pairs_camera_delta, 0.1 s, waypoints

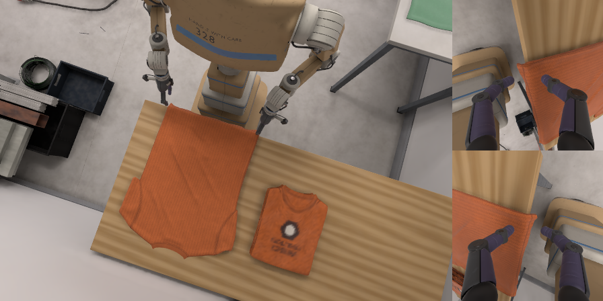R -273 -248 1179, -5 43 90, 14 -89 43, 46, tips 0 -32 146, 0 31 146. L 159 -108 1166, -16 40 90, -43 80 -43, 47, tips 0 32 146, 0 -31 146. Base. Camera 1216, 0 -10 -99

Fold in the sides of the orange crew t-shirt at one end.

R: position x=-17 y=+30 z=-19 rotation rx=-0.7 ry=+3.3 rz=+8.4 grip=+13 thumb thumb_x=+0 thumb_y=-7 thumb_z=+0 index index_x=+0 index_y=+7 index_z=+0 | L: position x=-5 y=+34 z=-18 rotation rx=+1.3 ry=-3.4 rz=-8.3 grip=+11 thumb thumb_x=+0 thumb_y=+6 thumb_z=+0 index index_x=+0 index_y=-6 index_z=+0 | base forward=+0 left=+0 turn_left=+0.0
